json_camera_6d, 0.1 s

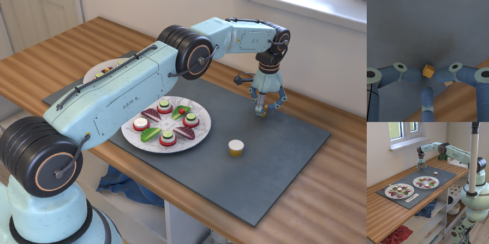R 254 -40 1308, 2 78 62, 45 -57 69, 23, tips 0 -19 133, 17 10 133, -17 9 133. Base. Camera 829, -2 -78 -63
{"arm": {"position": [0.254, -0.040, 1.308], "rotation": [-0.894, -0.264, 0.362, 0.448, -0.567, 0.692], "gripper": 0.023, "thumb": [0.000, -0.019, 0.133], "index": [0.017, 0.010, 0.133], "middle": [-0.017, 0.009, 0.133]}, "base": [0.000, 0.000, 0.000]}

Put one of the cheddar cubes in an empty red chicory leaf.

{"arm": {"position": [0.254, -0.032, 1.315], "rotation": [-0.913, -0.239, 0.332, 0.408, -0.578, 0.707], "gripper": 0.027, "thumb": [0.000, -0.022, 0.133], "index": [0.019, 0.011, 0.133], "middle": [-0.019, 0.011, 0.133]}, "base": [0.000, 0.000, 0.000]}
